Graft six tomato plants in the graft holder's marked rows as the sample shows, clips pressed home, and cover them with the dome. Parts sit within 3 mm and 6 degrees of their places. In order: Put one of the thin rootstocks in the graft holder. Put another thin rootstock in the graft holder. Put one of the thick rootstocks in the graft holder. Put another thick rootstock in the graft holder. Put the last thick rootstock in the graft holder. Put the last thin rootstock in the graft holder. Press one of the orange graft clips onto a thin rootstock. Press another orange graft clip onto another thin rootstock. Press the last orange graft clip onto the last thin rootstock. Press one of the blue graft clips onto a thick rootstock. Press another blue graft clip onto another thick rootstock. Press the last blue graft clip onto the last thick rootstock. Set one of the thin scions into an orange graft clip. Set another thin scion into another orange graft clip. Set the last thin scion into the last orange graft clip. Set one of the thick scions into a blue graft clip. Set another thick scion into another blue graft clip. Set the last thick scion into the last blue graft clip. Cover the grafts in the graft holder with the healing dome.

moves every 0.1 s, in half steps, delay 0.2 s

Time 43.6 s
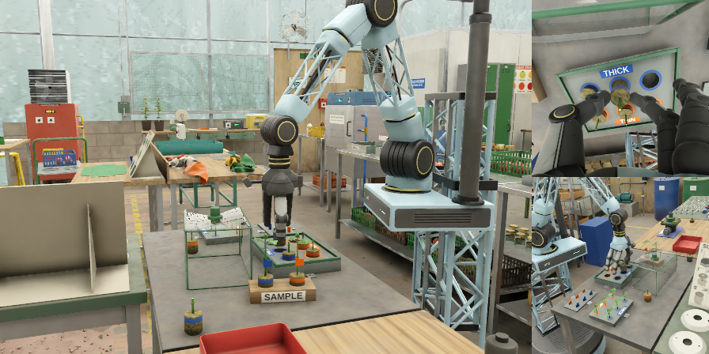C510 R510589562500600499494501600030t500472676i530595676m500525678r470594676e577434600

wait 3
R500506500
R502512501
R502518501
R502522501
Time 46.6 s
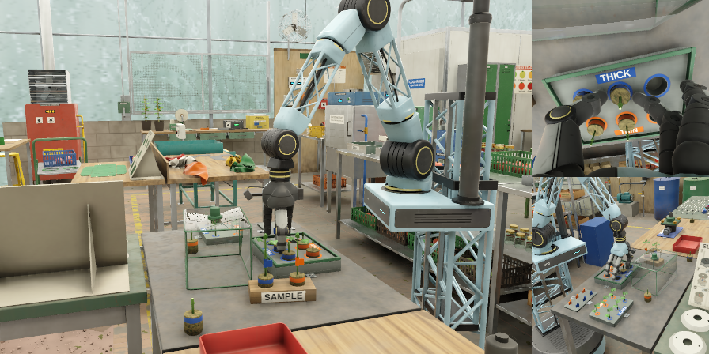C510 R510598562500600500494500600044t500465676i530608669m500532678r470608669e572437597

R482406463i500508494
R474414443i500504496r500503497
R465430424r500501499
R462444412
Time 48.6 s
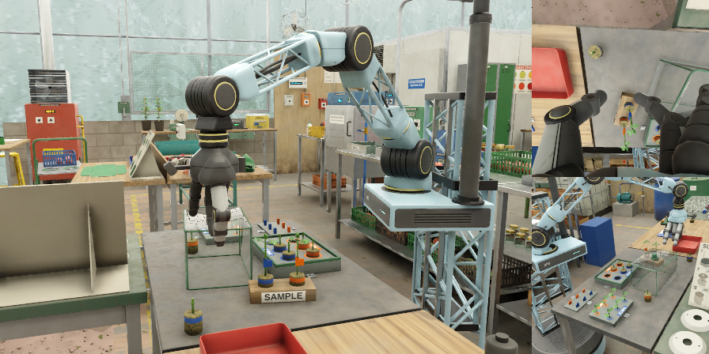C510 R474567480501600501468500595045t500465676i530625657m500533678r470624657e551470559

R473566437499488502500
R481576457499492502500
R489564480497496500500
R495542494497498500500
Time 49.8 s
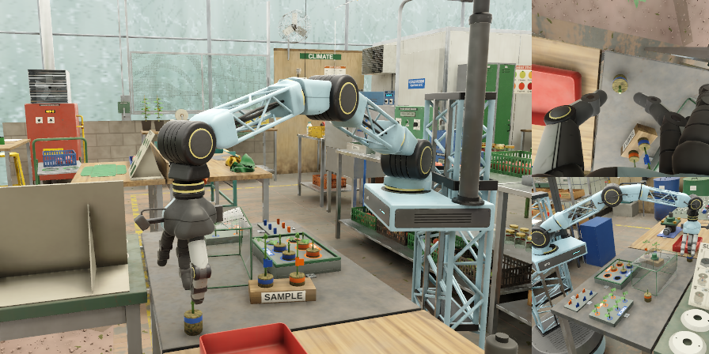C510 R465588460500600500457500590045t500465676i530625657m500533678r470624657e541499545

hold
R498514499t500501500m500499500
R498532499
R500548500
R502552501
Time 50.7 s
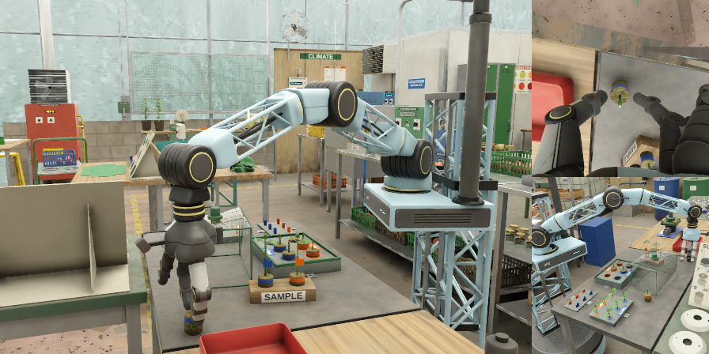C510 R465599460501600500457500590044t500465676i530625657m500533678r470624657e540503544

hold
R499500502t500502500m500497500
R499502502t500506500m500494500
hold
Rt500506500m500494500
Rt500506500m500494500
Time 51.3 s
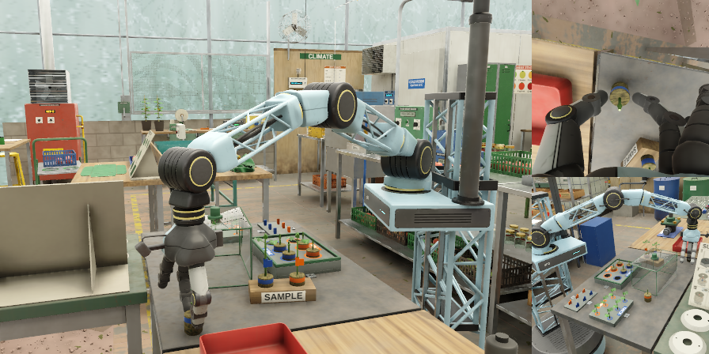C510 R465600460500600500457500590039t500467676i530625657m500530678r470624657e540503544

Rt500502499m500497499
Rt500504498i500497503m500493497r500498502
Rt500507498i500493506m500488496r500493506
Rt500508498i500493506m500487496r500493506
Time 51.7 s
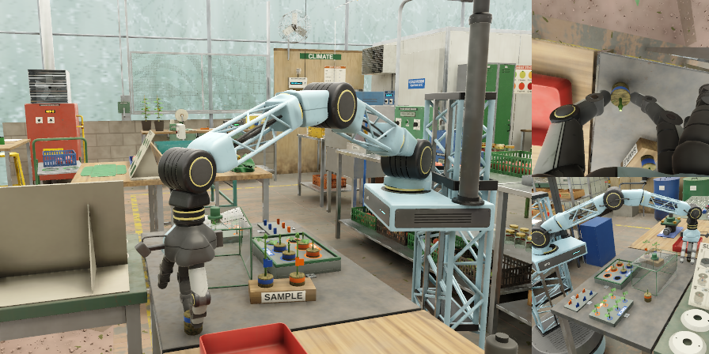C510 R465600460500600500457500590032t500472676i530625657m500527679r470624657e540503544

R502496501i500492506r500492506
R502484501i500492506r500492506
R502464501i500492506r500492506
R501434508i500492505r500492505
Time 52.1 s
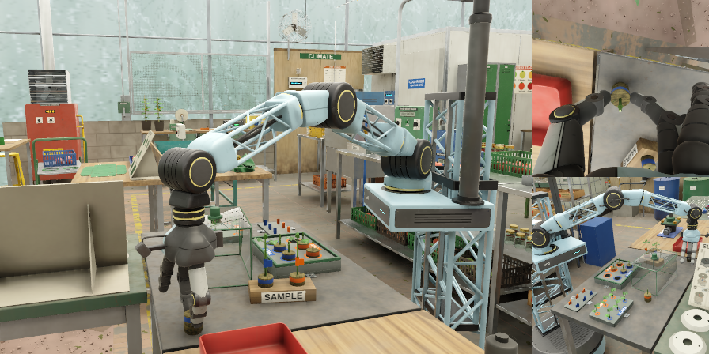C510 R465600460500600500457500590030t500472676i530617663m500525678r470617663e540503544

R505410518500498500500i500492505r500492505
R510398534500494500500i500492505r500492505
R516400550500492500500i500492505r500492505e518410547
R522412567500492500500r500492504e523398558
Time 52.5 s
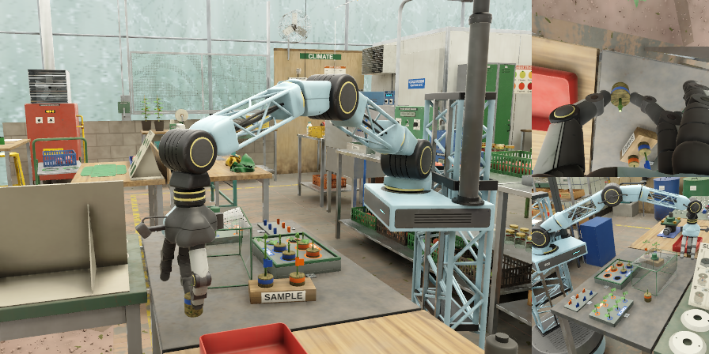C510 R466589462500600500456500590030t500472676i530607670m500525678r470607670e542497546

R525424579501492498500e528398564
R530438589501490498500e533400567
R533450596501490498500r500497501e536406571
R534458602501490498500
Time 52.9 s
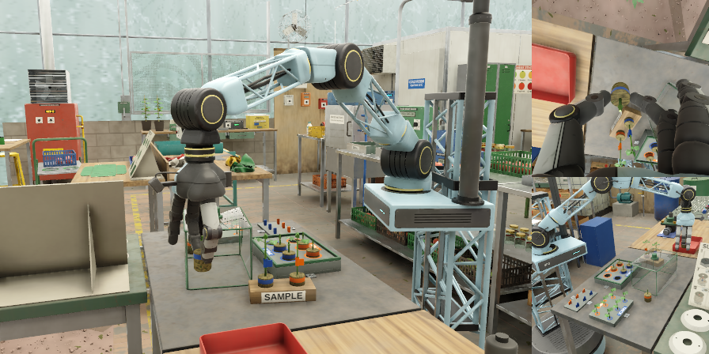C510 R470571474500600499451501587030t500472676i530600675m500525678r470598675e547476557

R534464605501492498500
R533472606503492500500
R535478607503492500500
R535482607501492498500
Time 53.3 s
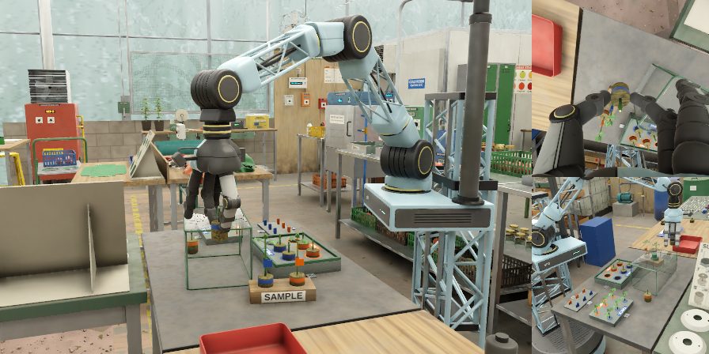C510 R476562494500600499445501584030t500472676i530599675m500525678r470595676e555458572

R535486607501492498500
R535490607501492498500
R535494607501492498500
R536498608501492498500
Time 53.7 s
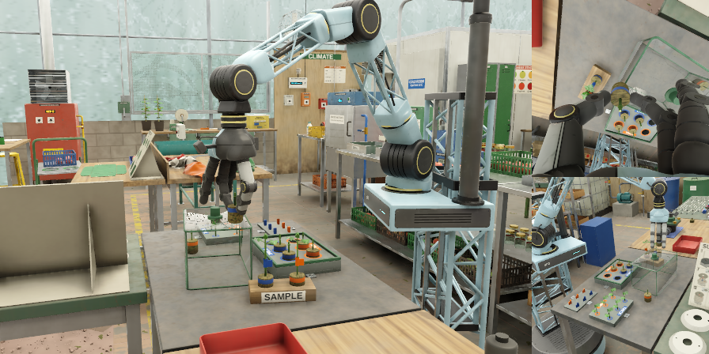C510 R483559516500600499441501580030t500472676i530599675m500525678r470595676e564445587

R536502608503492500500
R536506606503492500500
R536510606501490498500
R535516607501490498500
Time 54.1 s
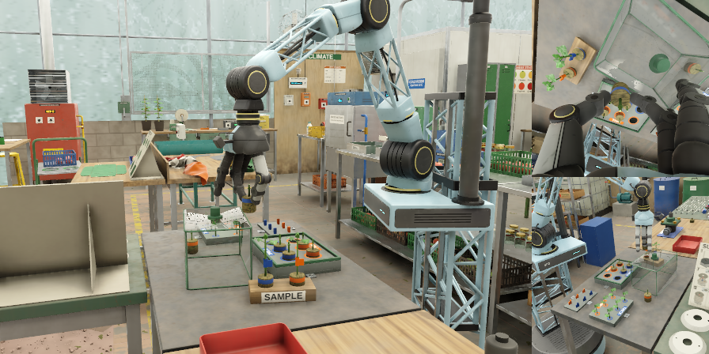C510 R491558538500600499436500577030t500472676i530599675m500525678r470595676e573436600

R534524605500490500500
R533536599500490500500
R531550595501490498500
R527568583503492500500
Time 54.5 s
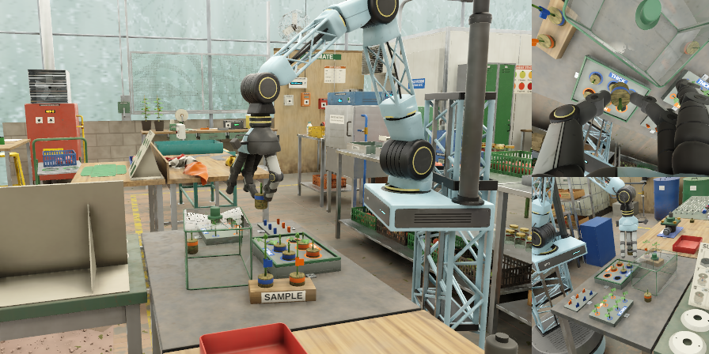C510 R498562559500600499431500572030t500472676i530599675m500525678r470595676e581431610

R523582565503492500500
R516588540
R508586523500498500500
R503566510
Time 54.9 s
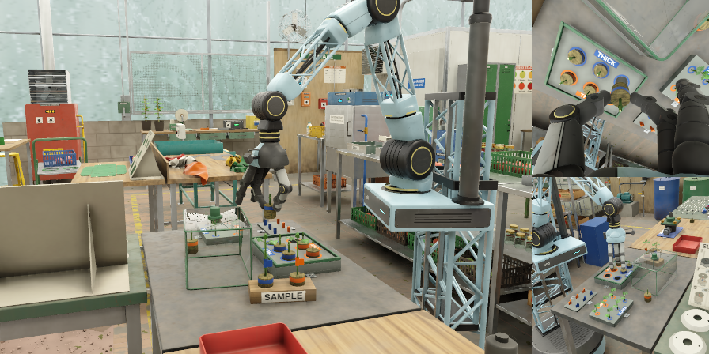C510 R503575576500600500426500567030t500472676i530599675m500525678r470595676e582430614

R500540503
R500516500
R501506498
hold
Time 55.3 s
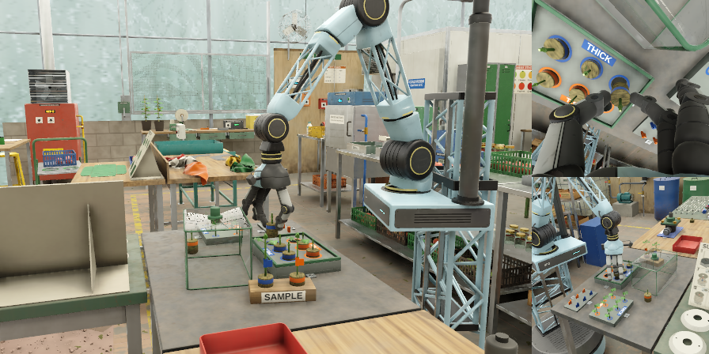C510 R504589579500600500426500567030t500472676i530599675m500525678r470595676e574433611

hold
hold
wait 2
R498506499502500497500
R498512496503500495500
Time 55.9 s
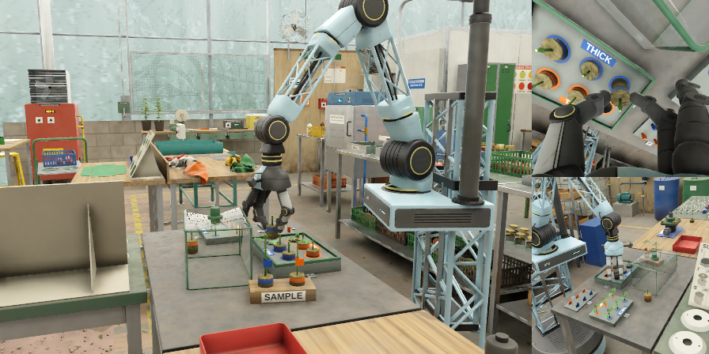C510 R504590579500600500426500567030t500472676i530599675m500525678r470595676e573433611

R498520496
R500522500
R500526503
R500528500
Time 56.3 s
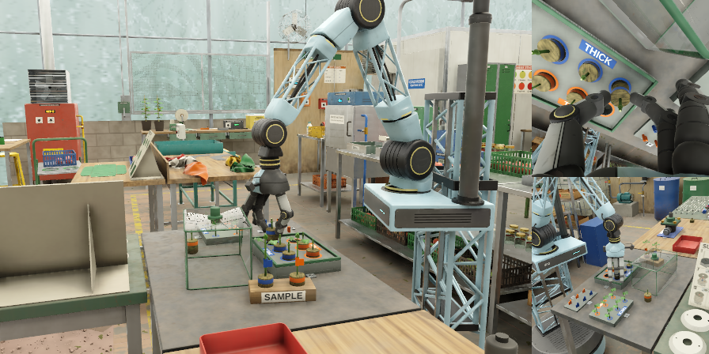C510 R504593578502600501426501567030t500472676i530599675m500525678r470595676e570435609

R500524500
R500516500
hold
R500504500
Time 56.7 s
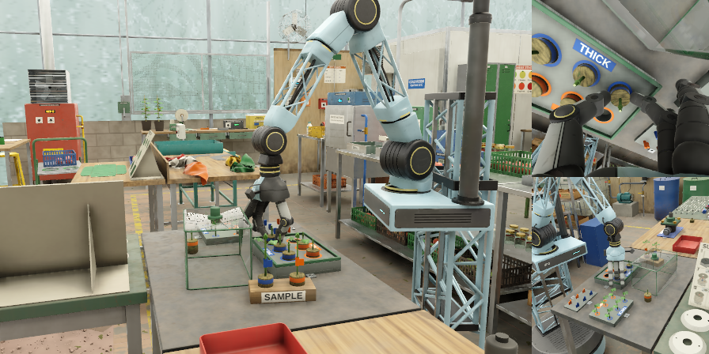C510 R504598579502600501426501567030t500472676i530599675m500525678r470595676e567437607

hold
hold
hold
Rt500506498m500491497
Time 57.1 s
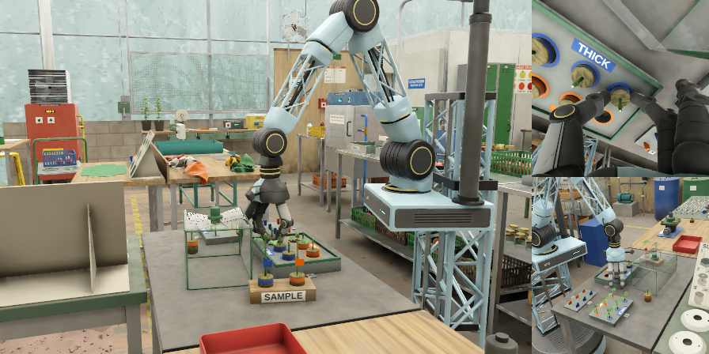C510 R504598579502600501426501567030t500472676i530599675m500525678r470595676e566437607

R502502501t500502499m500497499
Rt500499500m500501500
hold
Rt500499500
Rt500499500m500501500
Rt500497500m500503500
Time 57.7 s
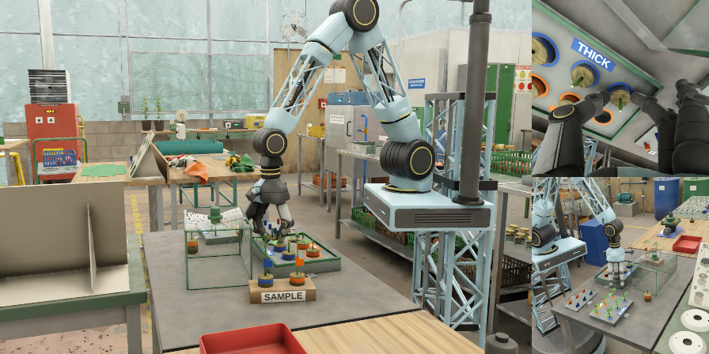C510 R504599579502600501426501567033t500471676i530599675m500527678r470595676e566437607

R500496500t500493500i500508495m500507500r500510495
R500482500t500494500i500514491m500505500r500519489
R497464500500498500500i500519487r500520488
R493442507499490502500t500499500i500515489r500518488
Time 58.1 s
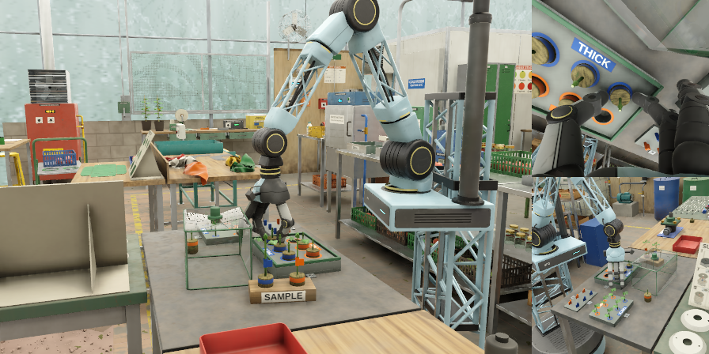C510 R504598579502600501426501567042t500466676i530603673m500532678r470600674e566437607

R482430515497480500500i500511491r500511492
R468436521497470500500i500507494r500508494
R450454523497466500500
R433474522497462500500
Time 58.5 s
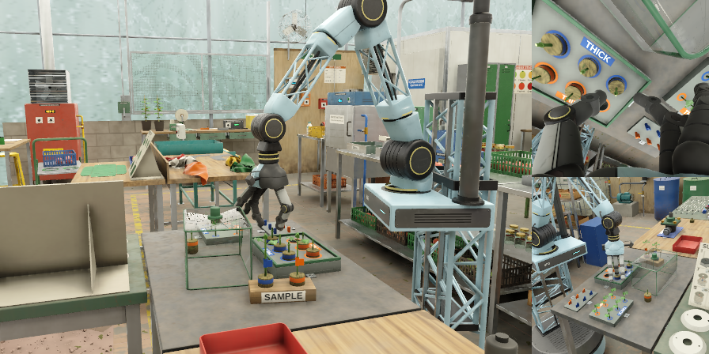C510 R502586581501600500420501559046t500464676i530621660m500533678r470621660e572433611

R419484521496462502500r500501499
R406494519496462502500
R395498514496462502500
R389504508496462502500
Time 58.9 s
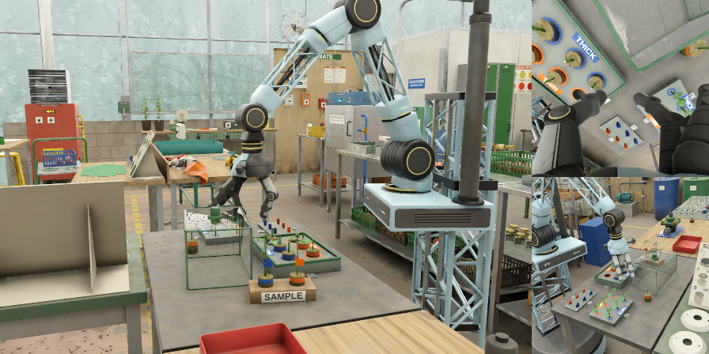C510 R488581585500600498407501536046t500464676i530624657m500533678r470624657e569434616

R387506501496462502500
R393510496496462502500
R400512489496462502500
R415512485496464502500
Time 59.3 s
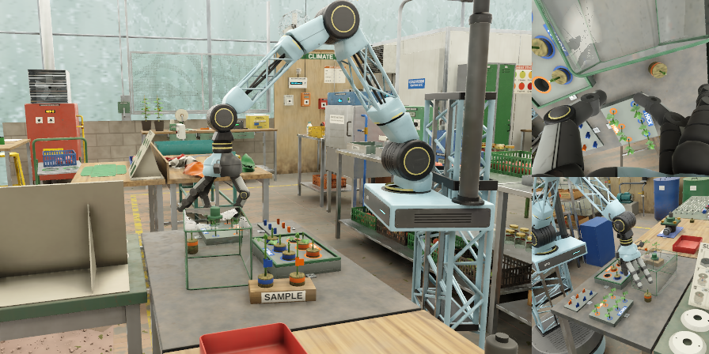C510 R465581586501600496400501509046t500464676i530624657m500533678r470625657e554441618

R428510481494464501500
R443512480494464501500
R456516479494466501500
R476518486496476502500
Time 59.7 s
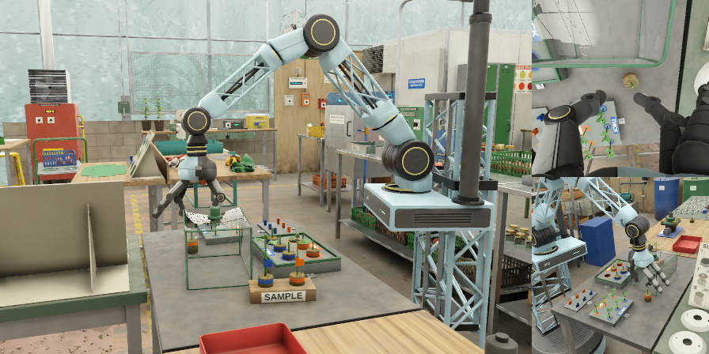C510 R449584583503600493402501483046t500464676i530624657m500533678r470625657e540451619

R491518491499488502500
R500512500
R500506500
hold
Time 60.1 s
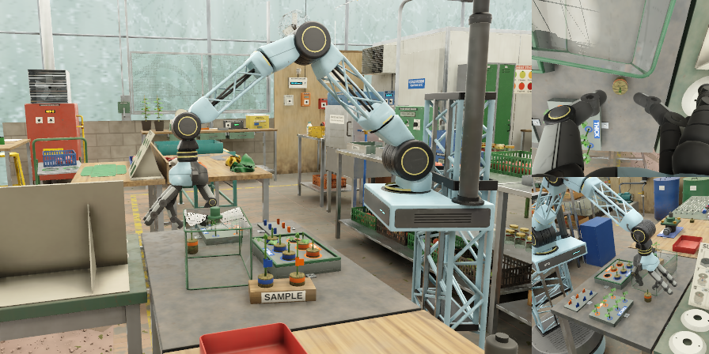C510 R444587580503600492405501468046t500464676i530624657m500533678r470625657e533457621

hold
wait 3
R502516501t500502499m500497499
R502534501t500505499i500497503m500492498r500496503
R500550503t500501500i500501500m500498500r500499500
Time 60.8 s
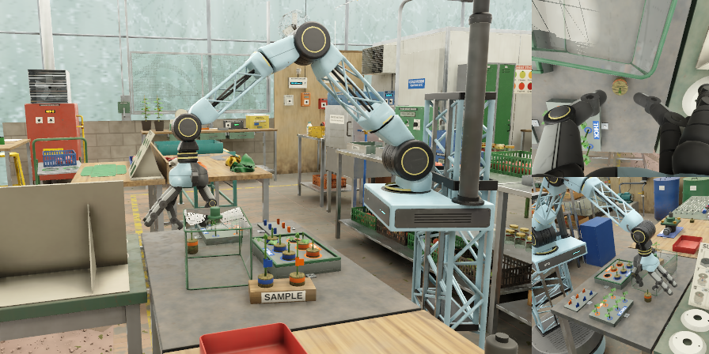C510 R444588580503600492405500469046t500464676i530624657m500533678r470625657e533457620

R499552502m500502500r500501499
R502544501t500499500m500503501
R501530498
R501516498
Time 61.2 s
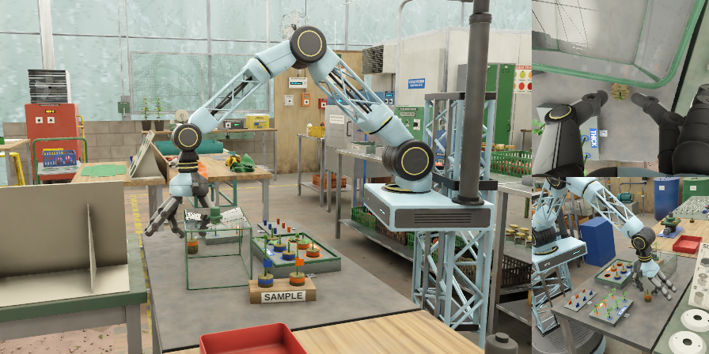C510 R444596580503600492405501469040t500466676i530624657m500530678r470623658e529460620

R500504500
hold
Ri500502498
Rt500501500m500498500
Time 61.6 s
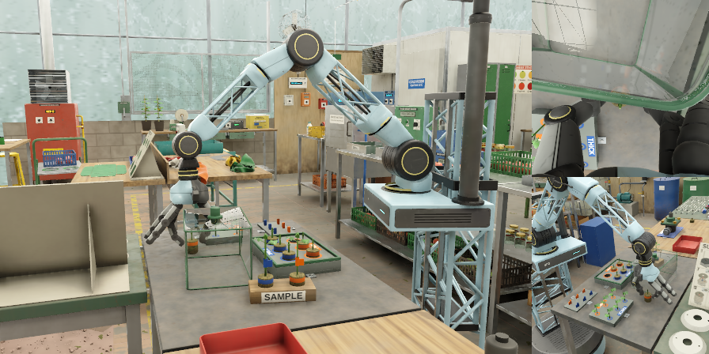C510 R444601580503600492405500469042t500466676i530623658m500532678r470625657e528462619

R500502500t500504500m500495500
Ri500502498m500495500
Rt500504500m500495500
Rt500504500i500502498m500495500
Rt500504500m500495500
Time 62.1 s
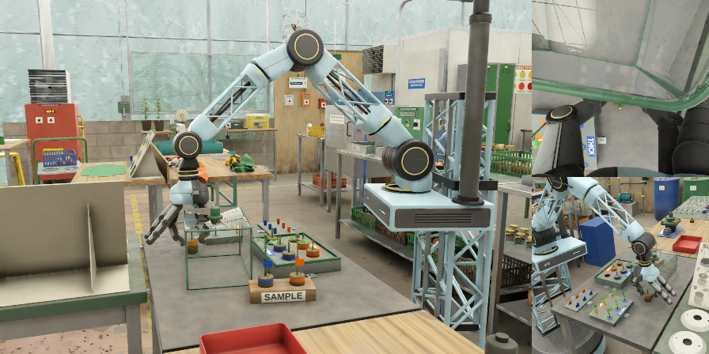C510 R444601580503600492405500469035t500469676i530623659m500527678r470625657e528462619

Rt500501500i500502498m500497499
Rt500504499i500500499m500493497r500496504
Rt500507498i500496503m500488496r500493506
Ri500493506r500493506
R500498500t500508498i500494505m500488497r500492506
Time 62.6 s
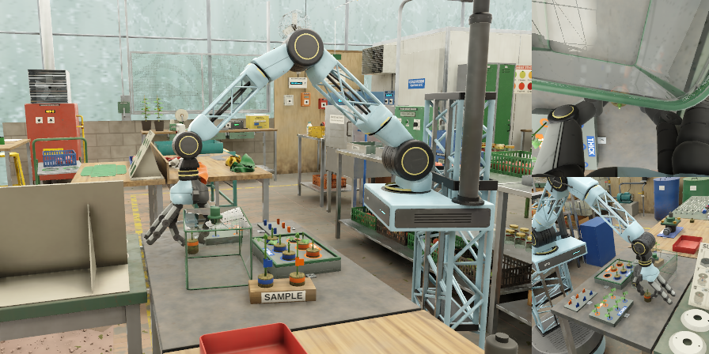C510 R444601580503600492405500469031t500470676i530621660m500525678r470624657e528462619

R502486501i500495503r500492506
R507474505500502500500i500496503r500492506
R528460512500508500500i500498501r500492505
R553456522500514500500r500492505
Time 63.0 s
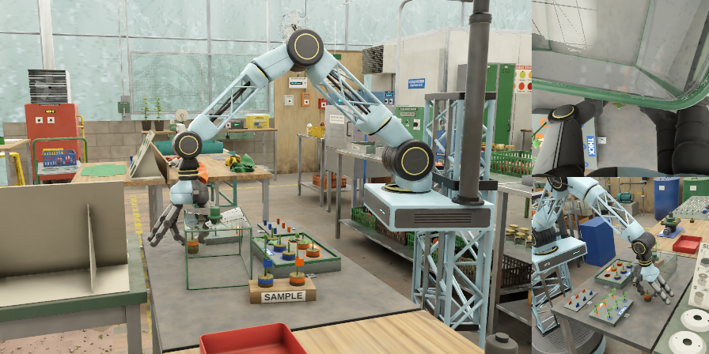C510 R444600580503600492405500469030t500471676i530611668m500524678r470614665e528462620

R577456527500518500500r500493504
R593462528500520500500i500496502r500493504
R601470527500520500500i500494503r500494503
R603474523500518497500i500494503r500495502
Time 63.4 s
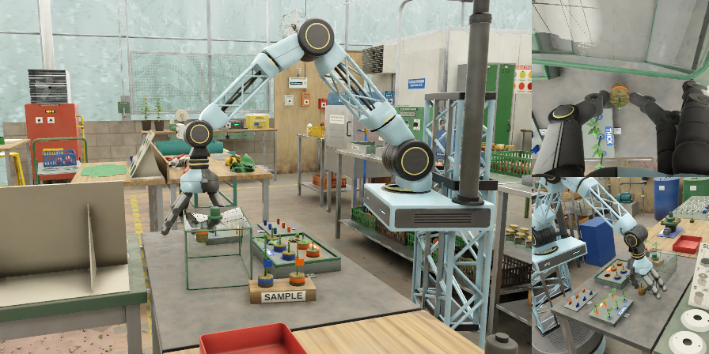C510 R453592584502600491403500477030t500471676i530608670m500524678r470605672e538452621

R605478517500516497500i500494503r500496502
R606480513501516498500i500494503r500496502
R607480507501516498500
R608482503501518498500i500496502
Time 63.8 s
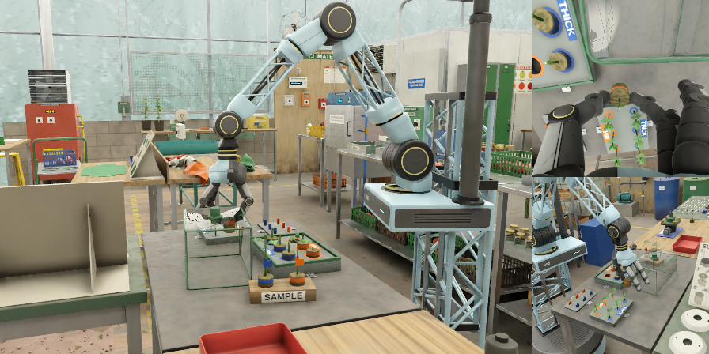C510 R474587589501600491401500490030t500471676i530601673m500524678r470598675e555440623

R607488497500518497500
R607490490500518497500
R606496484500520497500
R601502481501520498500
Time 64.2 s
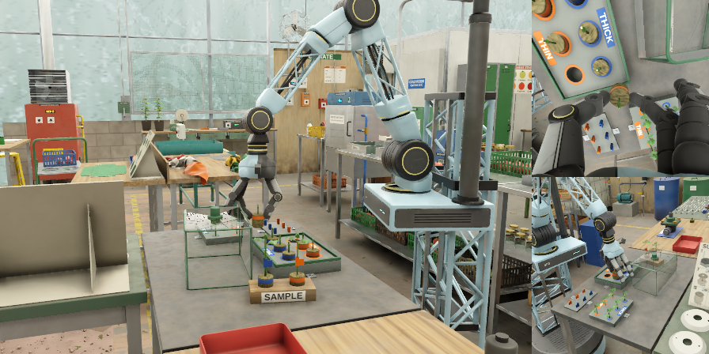C510 R496583589499600491400499502030t500471676i530596676m500524678r470595676e573432623

R587516480501518498500
R566526483501514498500
R534530490498510499500
R512526496
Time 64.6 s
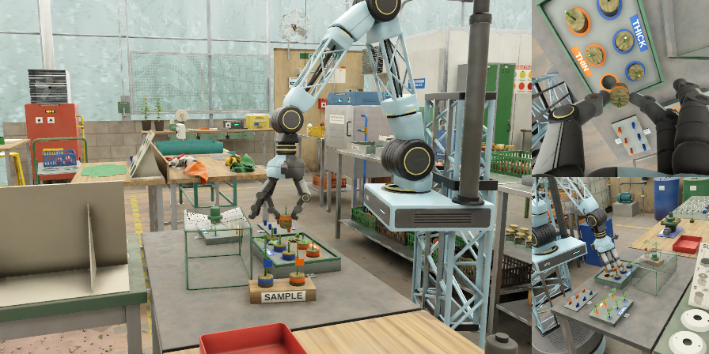C510 R517584586498600491401500516030t500471676i530596676m500524678r470595676e586428623

R503516500
R500508500
hold
hold
